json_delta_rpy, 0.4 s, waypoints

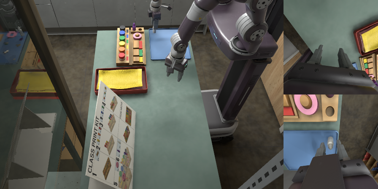R 403 -308 63, 1 0 -100, 11 -99 0, 39. L 379 221 170, -1 0 -100, 78 -63 -1, 50. Base. Camera 620 1000 1120, -6 -58 -81, -99 10 0

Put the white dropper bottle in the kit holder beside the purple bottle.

{"right": {"position": {"x": -1.0, "y": 0.5, "z": -19.6}, "rotation": {"roll": 0.0, "pitch": -0.1, "yaw": 0.0}}, "left": {"position": {"x": 0.0, "y": 0.1, "z": 0.0}, "rotation": {"roll": 0.0, "pitch": -0.1, "yaw": 0.0}}, "base": {"forward": -0.1, "left": 0.0, "turn_left": 0.0}}
